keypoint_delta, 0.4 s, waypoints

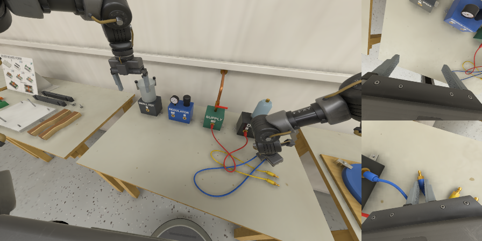R 442 561 307, 52 83 17, 32 -1 -95, 14. L -201 262 470, 0 100 0, 99 0 -11, 110. Base. Camera 1432, 0 70 72, 100 0 0

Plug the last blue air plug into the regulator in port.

R560455471480516476469517502 L500500500 B500500500
